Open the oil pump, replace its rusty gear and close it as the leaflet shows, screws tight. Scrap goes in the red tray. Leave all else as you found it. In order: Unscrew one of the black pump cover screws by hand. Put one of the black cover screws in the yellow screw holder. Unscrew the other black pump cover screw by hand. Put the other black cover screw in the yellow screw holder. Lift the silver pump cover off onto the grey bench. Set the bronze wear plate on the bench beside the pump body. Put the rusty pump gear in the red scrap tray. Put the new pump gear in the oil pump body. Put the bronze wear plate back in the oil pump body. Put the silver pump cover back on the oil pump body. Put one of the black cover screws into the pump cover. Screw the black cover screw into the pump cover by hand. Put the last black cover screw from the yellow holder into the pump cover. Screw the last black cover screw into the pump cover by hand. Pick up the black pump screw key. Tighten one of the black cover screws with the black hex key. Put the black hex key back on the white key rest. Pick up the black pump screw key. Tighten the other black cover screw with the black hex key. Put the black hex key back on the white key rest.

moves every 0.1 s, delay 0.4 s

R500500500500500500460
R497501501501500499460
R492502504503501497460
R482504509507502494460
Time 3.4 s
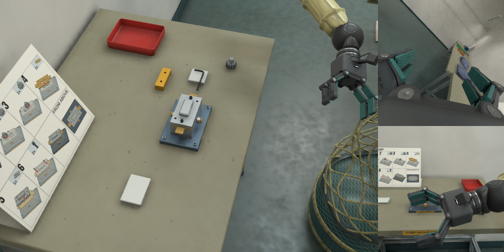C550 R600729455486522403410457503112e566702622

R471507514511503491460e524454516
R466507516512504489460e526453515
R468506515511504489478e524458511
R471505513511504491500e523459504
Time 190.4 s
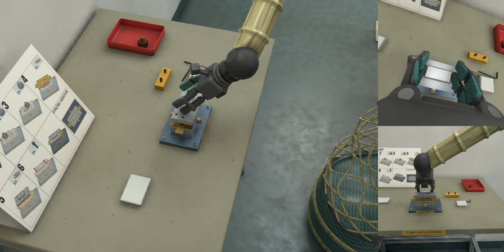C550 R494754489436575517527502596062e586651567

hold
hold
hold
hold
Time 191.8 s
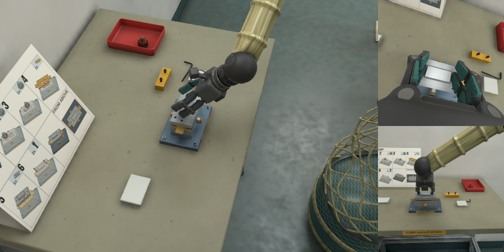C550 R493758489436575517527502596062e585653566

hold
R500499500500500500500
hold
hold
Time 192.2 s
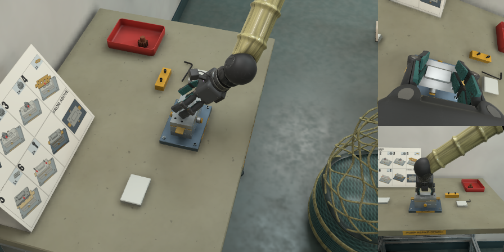C550 R493759489435574517527501596062e585653565

hold
R500500500500500500514
hold
hold
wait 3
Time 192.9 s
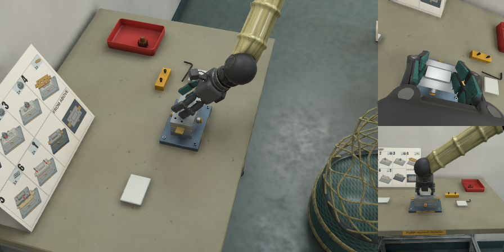C550 R493759489435574517527501596069e585653565

R500498500
R500495500
R501490500
R500485502500500499500
R497480510501497494500
R493479521502493489500
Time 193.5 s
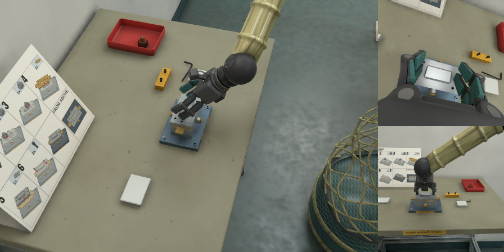C550 R493759489435574517527501596076e585653565

R488482536503489483500
R484487547503485477460
R482493553502482474460
R482501556501480473460
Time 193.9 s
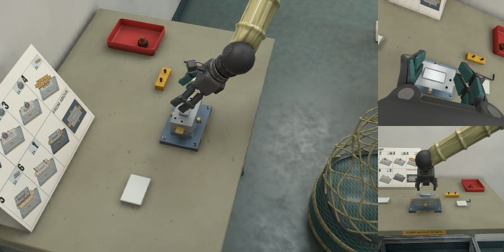C550 R492751492439578516524498597076e586651570

R483513554500480474468
R484527549498482477500
R487537539498485481500
R490540529498489486500
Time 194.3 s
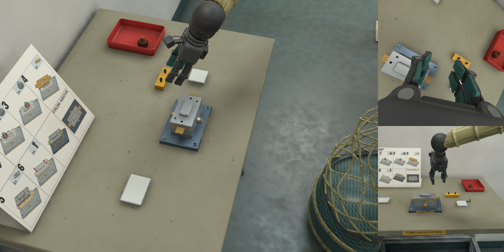C550 R486746512466594508498491600041e580659594

R495532517499493492500
R499520506
R501510501
R501505499
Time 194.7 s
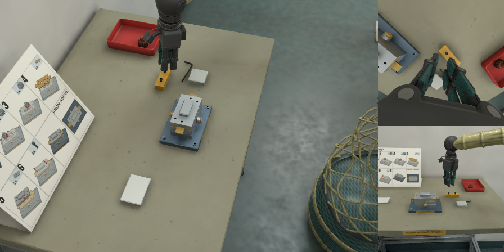C550 R479758531496600501471498596021e571678609

R500502500
R500501500
hold
hold
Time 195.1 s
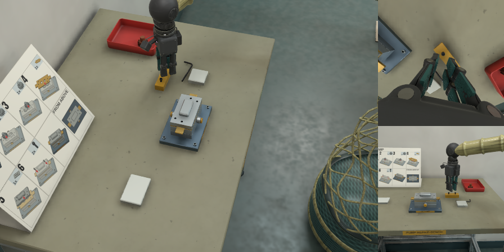C550 R479766534500600500467500594021e568686611

R500504499
R500509499
R501512499500499500500
R501511499
R501508499
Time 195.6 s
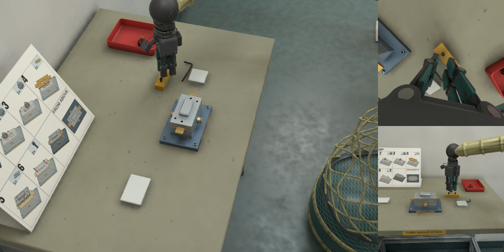C550 R478767534500600500467500594021e568686611

R500506499
hold
R500502500
R500500500500500500479
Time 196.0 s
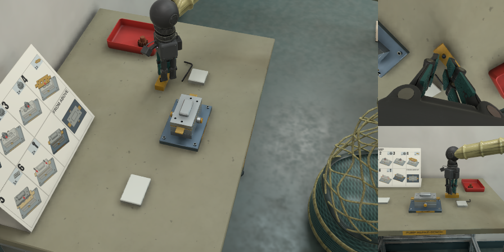C550 R479771534500600500466500594021e567688611

hold
hold
hold
hold
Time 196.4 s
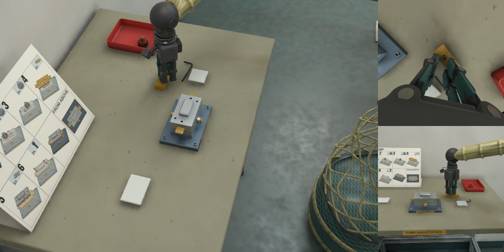C550 R479773534500600500466500594021e567689610

hold
R500496500
R501493500
R501490499
R501488499
R501481497500502500500
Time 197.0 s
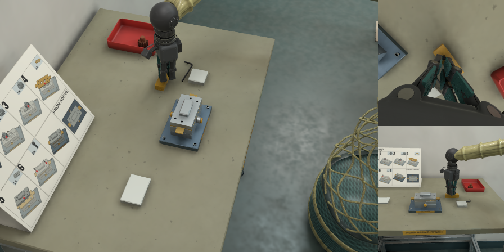C550 R478773534500600500466500594008e567689610

R502473493500505500500
R503461487500508500500
R504450481500511500500
R506444478500514500500
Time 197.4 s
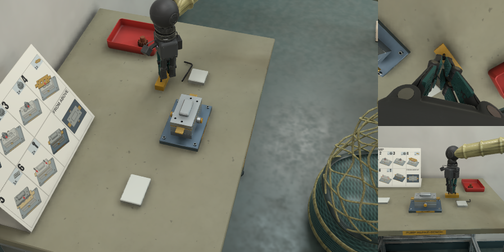C550 R479769534500600500466500594008e568687610

R507443475500516500500
R509450465500521500500
R511461455500528500500
R513477446501533500500
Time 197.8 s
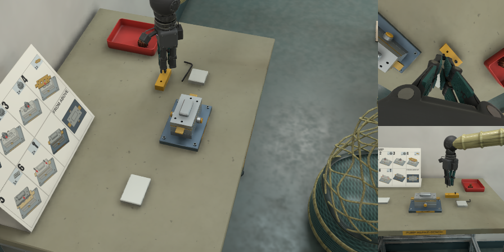C550 R480753529500600499478501597008e570679607

R515490442500536500500
R515504440500538500500
R515516442500537500500
R513529448500533501500
